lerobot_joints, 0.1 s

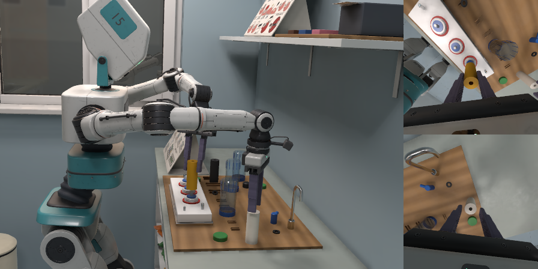R joints 111 47 -115 67 -74 87 -138, 556 -388 133, 0 0 -100, -43 -90 0, 52. L joints 112 -8 -99 73 -59 78 -40, 387 -153 174, -9 -15 -98, 88 -47 0, 37. Torso joints 327. Base. Camera 252 -1618 619, 11 97 -22, 99 -10 5
{"right_j1.pos": 110.5, "right_j2.pos": 47.1, "right_j3.pos": -114.7, "right_j4.pos": 67.2, "right_j5.pos": -73.5, "right_j6.pos": 86.8, "right_j7.pos": -137.8, "right_grip.pos": 40, "left_j1.pos": 112.4, "left_j2.pos": -8.1, "left_j3.pos": -99.0, "left_j4.pos": 73.4, "left_j5.pos": -58.5, "left_j6.pos": 77.6, "left_j7.pos": -40.4, "left_grip.pos": 29, "t1.pos": 327.0, "forward.pos": 0.0, "left.pos": 0.0, "turn_left.pos": 0.0}

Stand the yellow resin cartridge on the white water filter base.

{"right_j1.pos": 110.5, "right_j2.pos": 47.1, "right_j3.pos": -114.7, "right_j4.pos": 67.2, "right_j5.pos": -73.5, "right_j6.pos": 86.8, "right_j7.pos": -137.8, "right_grip.pos": 40, "left_j1.pos": 112.2, "left_j2.pos": -8.0, "left_j3.pos": -99.2, "left_j4.pos": 73.8, "left_j5.pos": -58.7, "left_j6.pos": 77.2, "left_j7.pos": -40.3, "left_grip.pos": 22, "t1.pos": 327.0, "forward.pos": 0.1, "left.pos": 0.0, "turn_left.pos": 0.0}
